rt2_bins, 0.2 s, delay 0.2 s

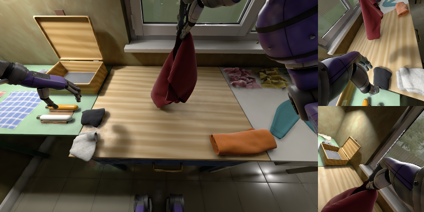R 556 -70 1170, 31 20 -93, 78 51 37, 1, tips 13 36 126, 19 52 126, 4 51 127, -13 47 121. L 437 374 962, -9 11 -99, -61 78 14, 60, tips 15 -9 124, 21 -85 126, 4 -84 126, -13 -85 122. Base. Head 0 53. Camera 165 0 1294, 61 0 -79, 0 -100 0

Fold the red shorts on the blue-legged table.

0 128 128 128 128 128 128 255 128 128 128 128 128 128 128 128 128 128 128 128 128 128 128 128 128 128 97 128 128 128 128 128 128 128 128 128 128 128 128 128 128 128 128 128
